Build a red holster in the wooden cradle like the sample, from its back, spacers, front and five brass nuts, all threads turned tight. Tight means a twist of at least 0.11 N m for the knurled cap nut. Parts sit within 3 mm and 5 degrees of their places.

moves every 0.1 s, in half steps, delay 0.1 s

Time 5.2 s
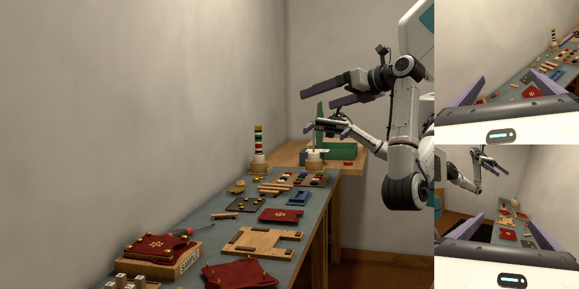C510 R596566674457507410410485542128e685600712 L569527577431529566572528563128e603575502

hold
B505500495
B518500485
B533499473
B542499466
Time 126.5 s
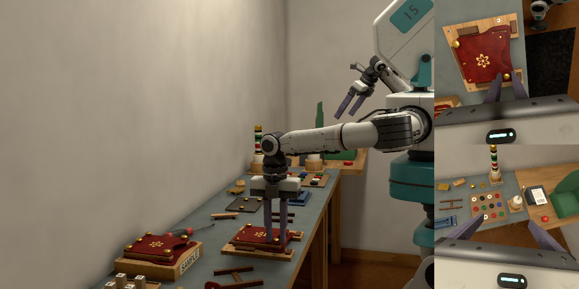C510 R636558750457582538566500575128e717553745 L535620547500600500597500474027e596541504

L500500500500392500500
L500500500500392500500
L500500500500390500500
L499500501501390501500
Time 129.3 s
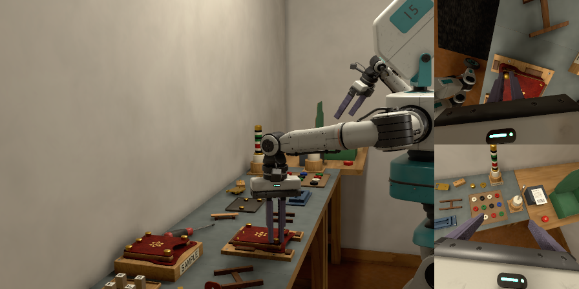C510 R636558750457582538566500575128e717553745 L535620547500600500400500503017e596541504

L500500500500608500500
L500500500500608500500
L500500500500608500500e501506499
L500500500500608500500
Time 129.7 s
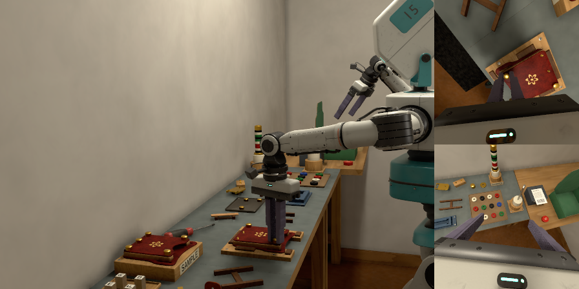C510 R636558750457582538566500575128e717553745 L535620547500600500435500576016e596540504

L500500500499608501500
L500500500499608501500
L500500500500608500500
L500500500500608500500e501504499
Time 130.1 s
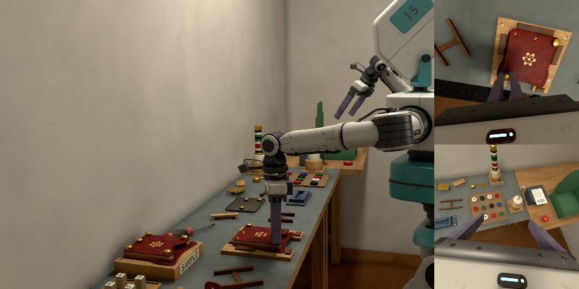C510 R636558750457582538566500575128e717553745 L535620547500600500513500599016e596541504

L500500500500608500500
L500500500500608500500
L500500500499608501500
L500500500499608501500
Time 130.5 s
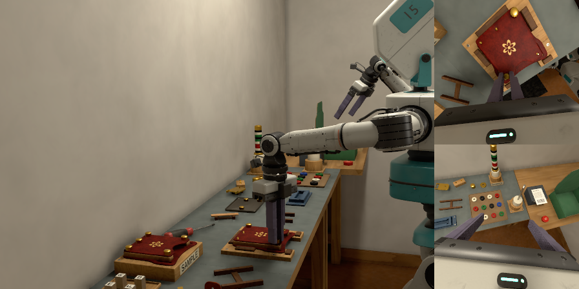C510 R636558750457582538566500575128e717553745 L535620547500600500582500558016e596541504

L500500500500608500500e501504499
L500500500500608500500
L500500500499608501500
L500500500499608501500
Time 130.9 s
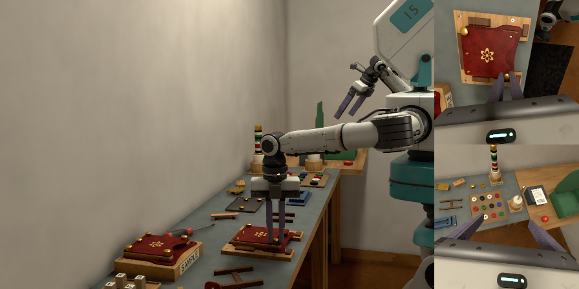C510 R636558750457582538566500575128e717553745 L535620547500600500598500478016e596541504

L500500500500608500500e501504499
L500500500500608500500
L500500500500608500500
L500500500500608500500
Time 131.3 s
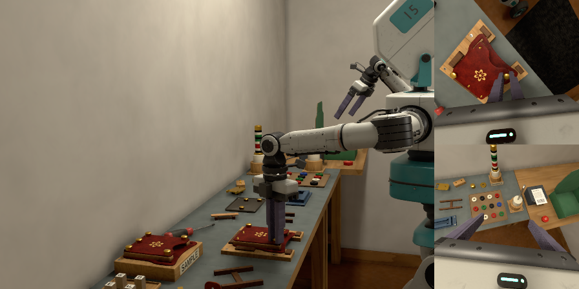C510 R636558750457582538566500575128e717553745 L535620547500600500550500413016e596542504

L500500500499608501500e501506499
L500500500499608501500
L500500500500600500500
L500500500500562500500
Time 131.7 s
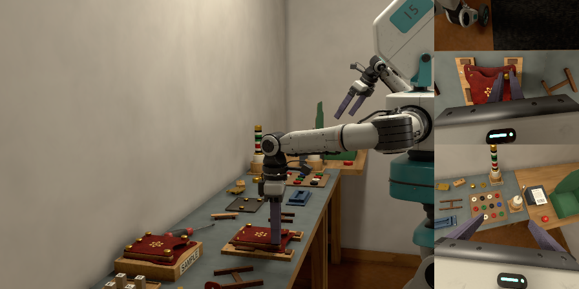C510 R636558750457582538566500575128e717553745 L535621547500600500470500405016e596542504

hold
hold
hold
L500500500500502500511
L500500500500496500500
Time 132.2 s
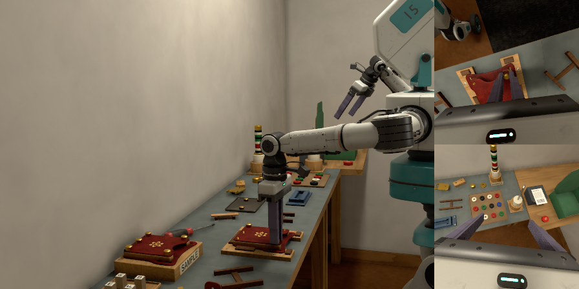C510 R636558750457582538566500575128e717553745 L535621547500600500454500411016e596542504

L500500500500458500500
L500500500500416500500
L500500500500398500500e501506499
L500500500500396500500
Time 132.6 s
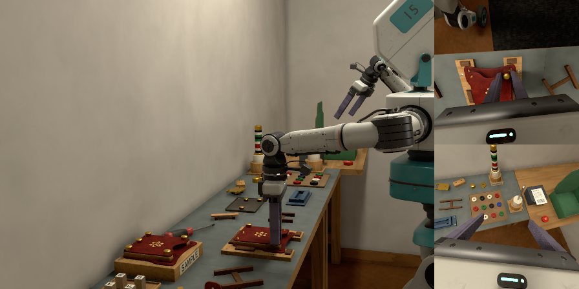C510 R636558750457582538566500575128e717553745 L535620547500600500484500401027e596541504

L500500500500396500500
L500500500500396500500
L500500500501396499500
L500500500501396499500
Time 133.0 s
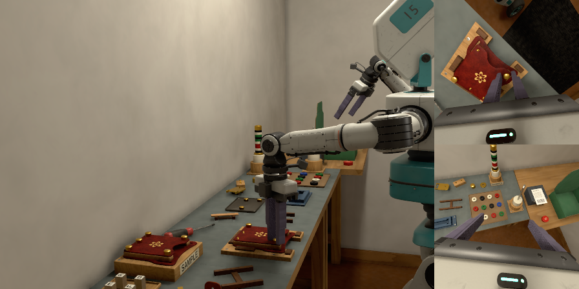C510 R636558750457582538566500575128e717553745 L535620547500600499560500420027e596542504

L500500500500394500500
L500500500500394500500e501504499
L500500500500396500500
L499500501500396500500
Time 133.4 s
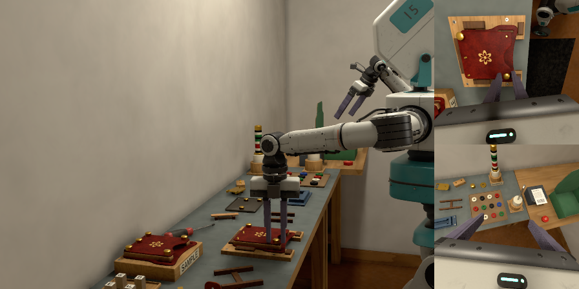C510 R636558750457582538566500575128e717553745 L535621547500600500599500488027e596542504

L500500500500396500500
L500500500500396500500
L500500500500396500500e501506499
L500500500500396500500
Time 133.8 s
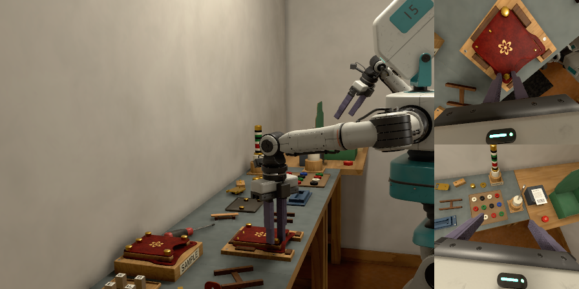C510 R636558750457582538566500575128e717553745 L535620547500600500577500563027e595541504

L500500500500396500500
L501500499500396500500
L500500500499394501500
L500500500500394500500
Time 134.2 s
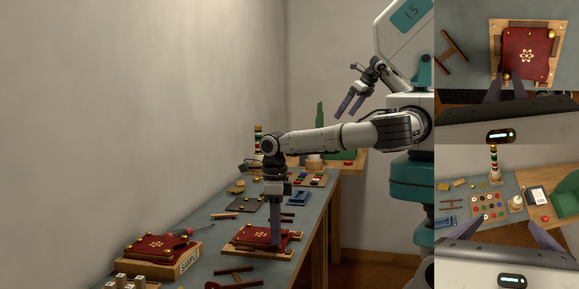C510 R636558750457582538566500575128e717553745 L535621547500600500508500600027e596541504

L500500500500396500500e501504499
L500498500500396500500
L500500503500396500500
L500500500500396500500
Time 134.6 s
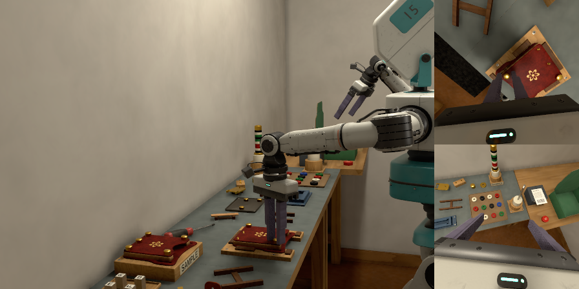C510 R636558750457582538566500575128e717553745 L535620547500600500433500575027e596541504

L500500500500396500500
L500500500500396500500e501504499
L500500500500396500500
L500500500500402500500
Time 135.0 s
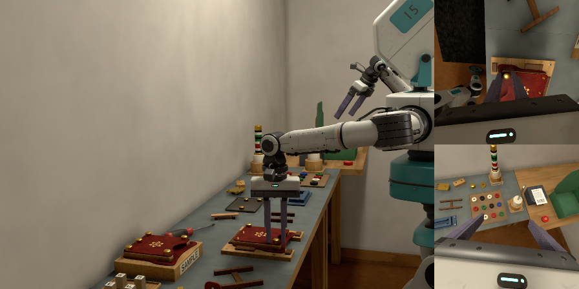C510 R636558750457582538566500575128e717553745 L535620547500600500400500504027e596541504

L500500500500440500500
L500500500500480500500
hold
hold
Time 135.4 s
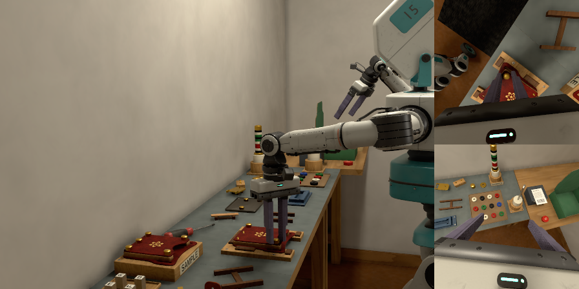C510 R636558750457582538566500575128e717553745 L535620547500600500409500458027e596541504

L500500500500502500480
L500500500500512500500
L500500500500548500500
L500500500500584500500
L500500500500598500500e501506499
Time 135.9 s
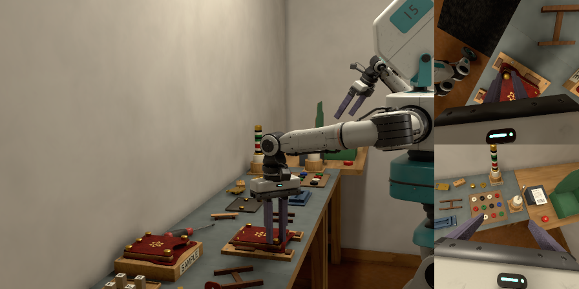C510 R636558750457582538566500575128e717553745 L535620547500600500403500474026e596540504

L500500500500602500500
L500500500500604500500
L500500500500604500500
L500500500500602500500
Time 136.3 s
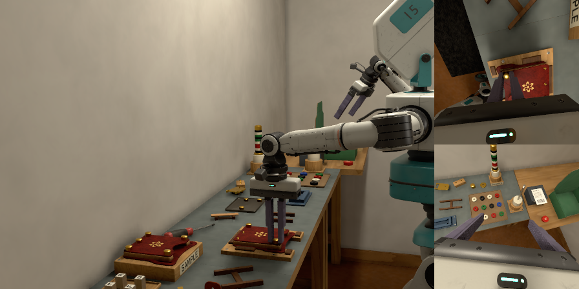C510 R636558750457582538566500575128e717553745 L535620547500600500413500549017e596541504

L500500500500602500500
L500500500500604500500e501506499
L500500500500604500500
L500500500500602500500
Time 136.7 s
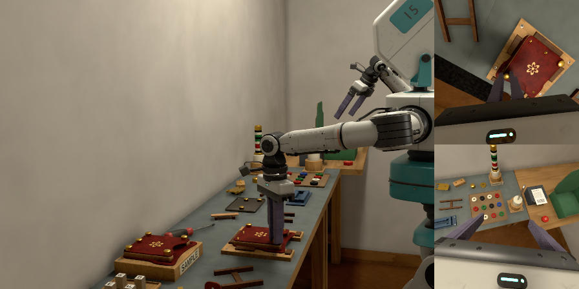C510 R636558750457582538566500575128e717553745 L535620547500600500474500597017e596541504

L500500500500602500500
L500500500500604500500
L500500500500604500500e501504499
L500500500500604500500
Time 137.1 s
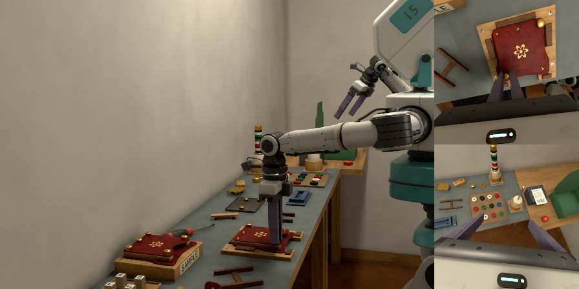C510 R636558750457582538566500575128e717553745 L535620547500600500550500586017e595541504

L500500500500604500500
L500500500500604500500
L500500500500604500500
L500500500500606500500e503508497
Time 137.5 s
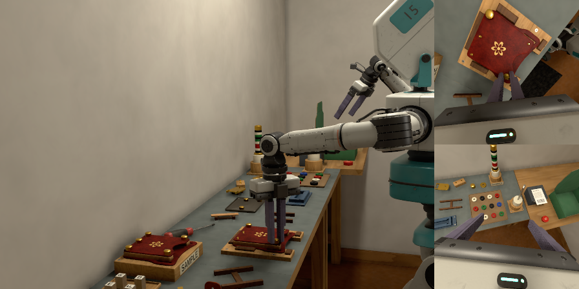C510 R636558750457582538566500575128e717553745 L535620547500600500597500525017e595541504

L500500500500598500500
L500500500500562500500
hold
hold
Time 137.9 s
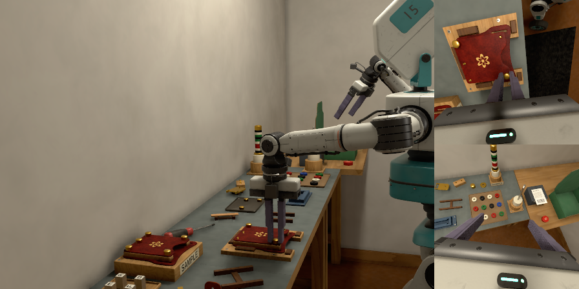C510 R636558750457582538566500575128e717553745 L535620547500600500592500461017e596542504

hold
L500500500500544500500
L500500500500588500500
L500500500500602500500
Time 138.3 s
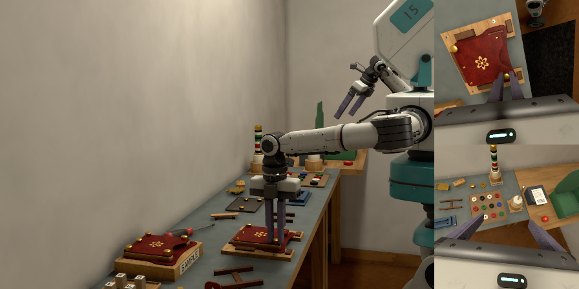C510 R636558750457582538566500575128e717553745 L535620547500600500585500448017e596542504

L500500500500596500500
L500500500500560500500
L500500500500522500500
hold
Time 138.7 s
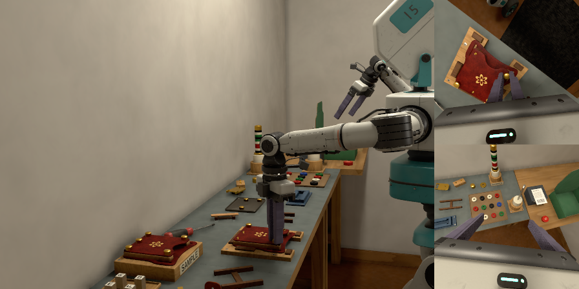C510 R636558750457582538566500575128e717553745 L535620547500600500538500408017e596541504

hold
L503500500500500500512
hold
hold
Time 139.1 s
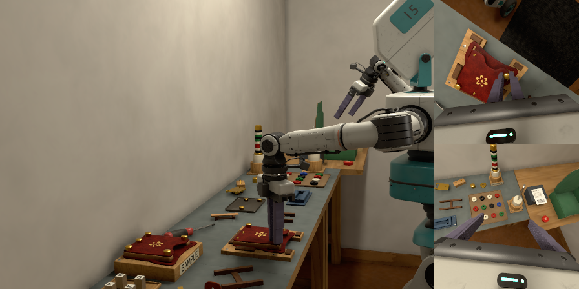C510 R636558750457582538566500575128e717553745 L535620547500600500537500407017e596541504

L500500500
hold
hold
L499496501500498500500
L499476504500488500500
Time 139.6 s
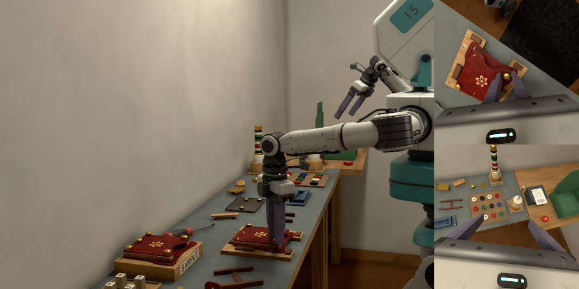C510 R636558750457582538566500575128e717553745 L535621547500600500536500407029e596541504

L500456511500478500500
L498460534500472500500
L493474557500468500500
L490488573499464499500
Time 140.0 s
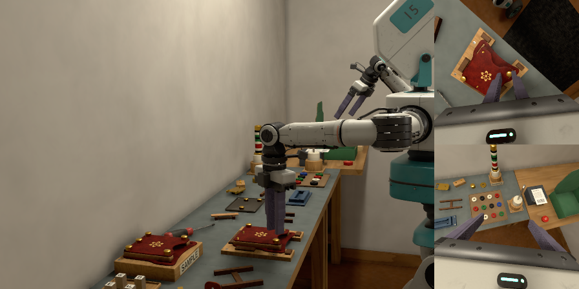C510 R636558750457582538566500575128e717553745 L535613550500600500550500413029e594542505

L490496584500462500500
L492500591500460500500
L491500595500458500500
L489500599500454500500
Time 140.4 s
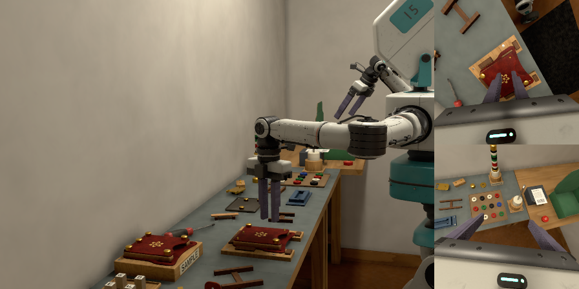C510 R636558750457582538566500575128e717553745 L533612569500600500572500431029e582547512

L487500602500452500500
L488500604503452500500e440520570
L488500604501452501500
L488500604500454500500
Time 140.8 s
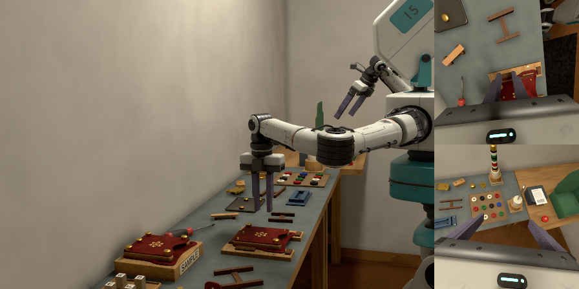C510 R636558750457582538566500575128e717553745 L530612591500600500592500461029e568553527

L490502605500454500500
L490500605501452501500
L488500604501452501500
L488500604501452501500
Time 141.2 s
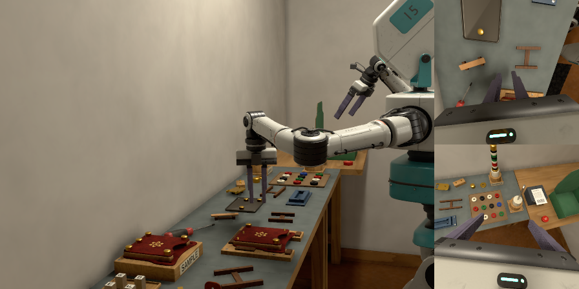C510 R636558750457582538566500575128e717553745 L528612615500600499600500496029e557557548

L488502604501452501500
L488500601501454501500
L489500597501456501500
L490502592501458501500
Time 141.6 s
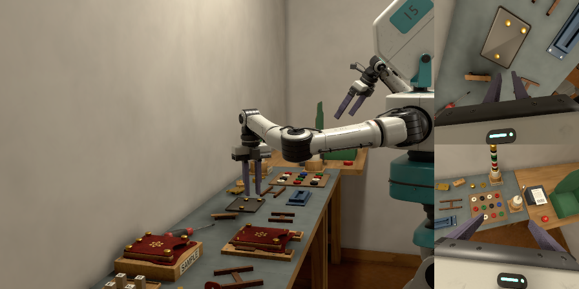C510 R636558750457582538566500575128e717553745 L525612638500600500595500533029e553558570

L490500587501462501500
L490500581500464500500
L490502575499466501500
L491506568500470503500
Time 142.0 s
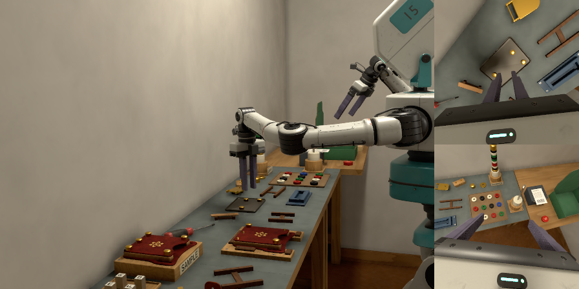C510 R636558750457582538566500575128e717553745 L523612658501600499580500560029e555556591

L492512558501472501500
L494522541501474501500
L497532524501480501500
L497524509501488501500
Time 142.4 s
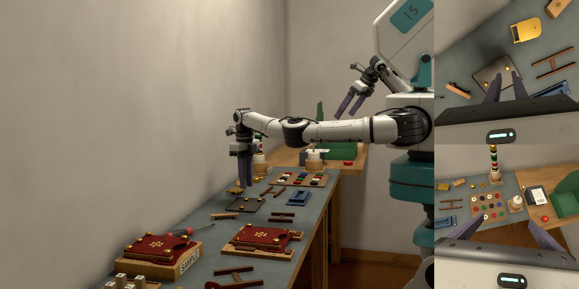C510 R636558750457582538566500575128e717553745 L522614670501600499565500576029e561555607

hold
hold
hold
L500512500500494500500
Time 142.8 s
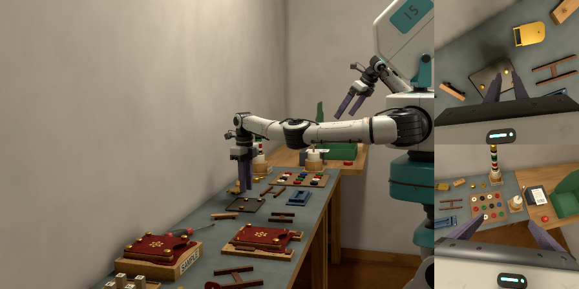C510 R636558750457582538566500575128e717553745 L522617671500600500560500580029e561556608

L499524499500488500500
L499530499500490500500
L500530500500492500500
L500526500
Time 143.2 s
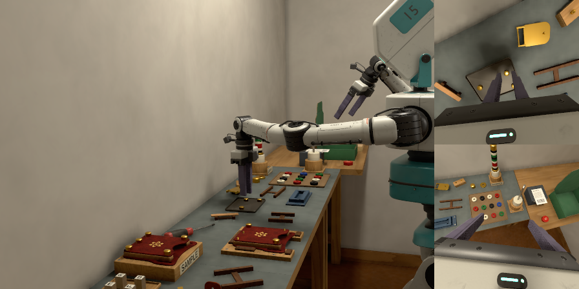C510 R636558750457582538566500575128e717553745 L521622671500600500555500583029e561558608

L500522500
L500512500
hold
hold
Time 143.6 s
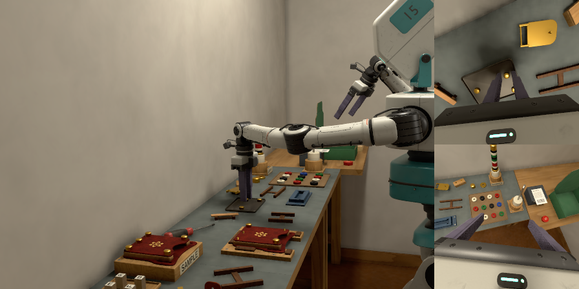C510 R636558750457582538566500575128e717553745 L521626671500600500554500584029e562560608

L500500500500500500478
hold
hold
hold
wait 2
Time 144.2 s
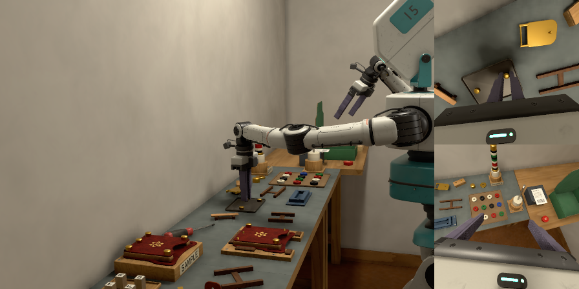C510 R636558750457582538566500575128e717553745 L521626671500600500554500584017e562560608

L500484500500490500500
L500460500500476500500
L498442493500464500500
L498436479500456500500
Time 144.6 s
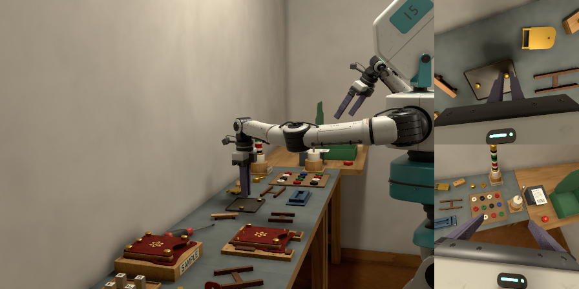C510 R636558750457582538566500575128e717553745 L521621671500600500543500590017e561558608

L496446455500450500500
L492468430499446499500
L490486411499442499500
L490496403499438499500
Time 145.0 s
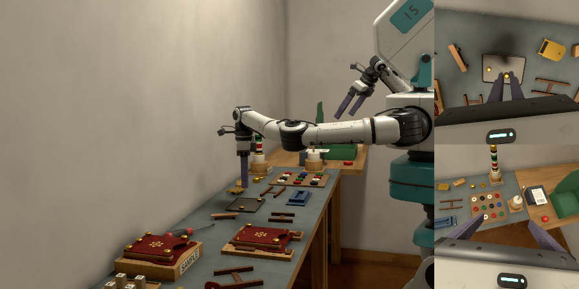C510 R636558750457582538566500575128e717553745 L520611659499600500504500600017e557555597

L489498397500434497500
L489498394500432497500
L491500393499432499500
L489502391499432499500
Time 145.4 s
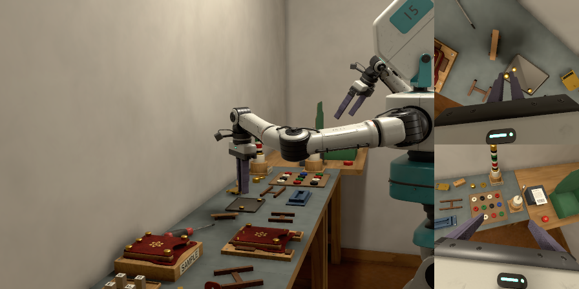C510 R636558750457582538566500575128e717553745 L517610636500600500455500589017e553558574

L489500391500432500500
L489500391499432499500
L489500391499430499500
L488500393499430499500
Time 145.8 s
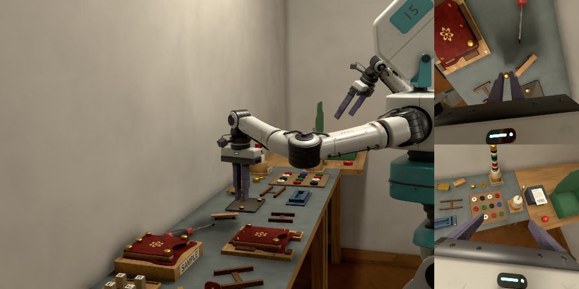C510 R636558750457582538566500575128e717553745 L515610611500600500416500554017e556559553

L489500394500432500500
L489500397500436500500
L490500403499440499500
L490500408499442499500
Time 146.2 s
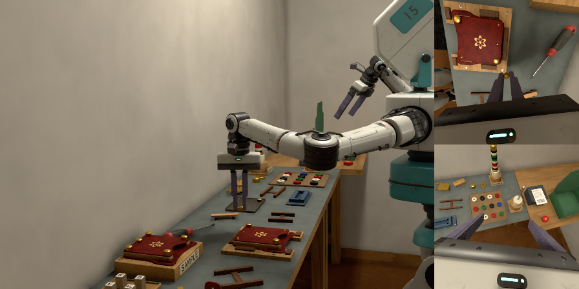C510 R636558750457582538566500575128e717553745 L513610588499600500400499505017e563557536

L491498415500446500500
L493500422500450500500
L492502430500454500500
L492504435499460499500
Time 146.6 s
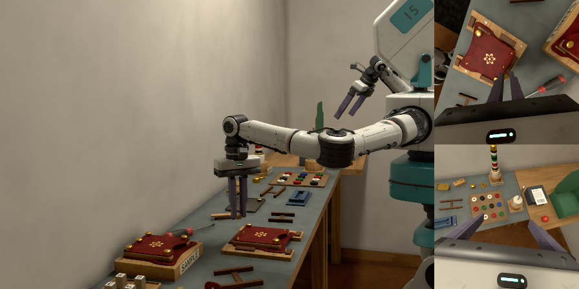C510 R636558750457582538566500575128e717553745 L511610570500600500406500465017e569554526

L494508442500464500500
L496516455499468501500
L497522468499472501500
L500528486500476500500
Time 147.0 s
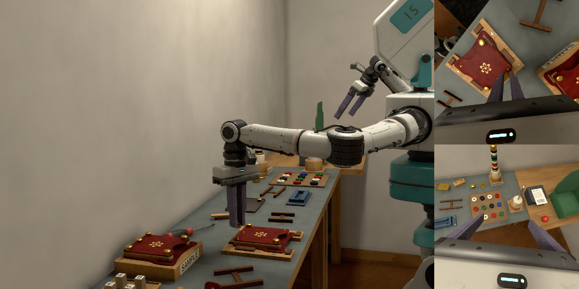C510 R636558750457582538566500575128e717553745 L509613558499600500420499441017e574552520

L500526497500484500500
L499512501500494500500
hold
hold
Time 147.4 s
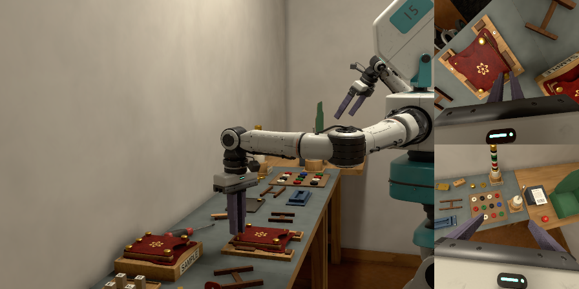C510 R636558750457582538566500575128e717553745 L509617557500600500426500433017e574552519

L501502499
L504504496
L501504496
L500504497
L500506500
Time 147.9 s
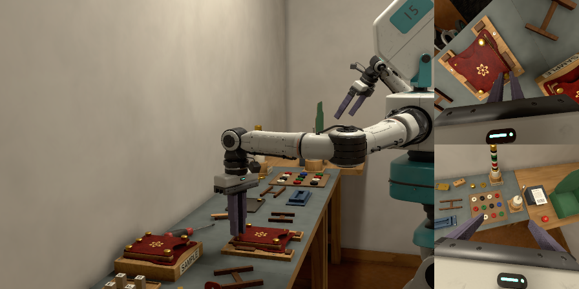C510 R636558750457582538566500575128e717553745 L510618556500600500426500433017e575552519

L500506500
L500504500
L500504500500508500500
L500502500500546500500
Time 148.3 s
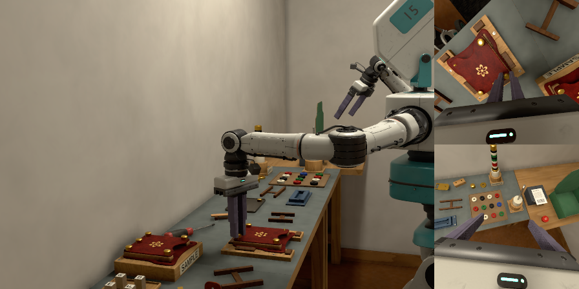C510 R636558750457582538566500575128e717553745 L510619556500600500425500434017e575552519

L500500500500586500500
L500500500500604500500
L500500500500608500500
L500500500499608501500
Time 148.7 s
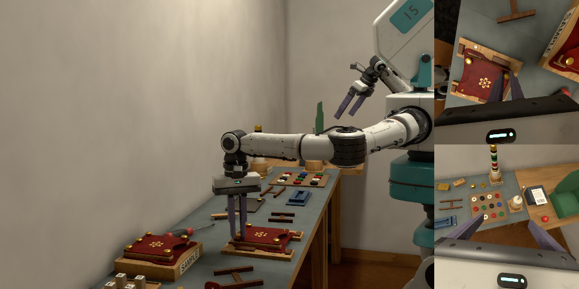C510 R636558750457582538566500575128e717553745 L510619556500600500400500493017e575552519

L500500500499608501500
L500500500500608500500
L500500500500608500500
L501500501501608501500
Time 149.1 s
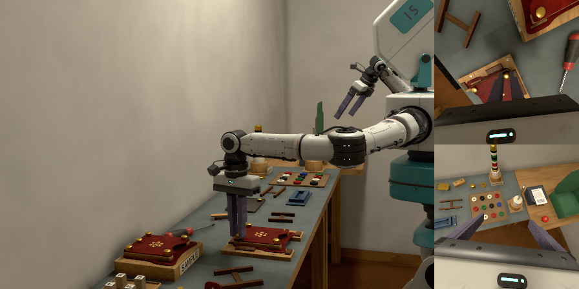C510 R636558750457582538566500575128e717553745 L510619556500600500427500569017e575552519

L501500501501608501500
L500500500500608500500
L500500500500608500500
L500500500500608500500
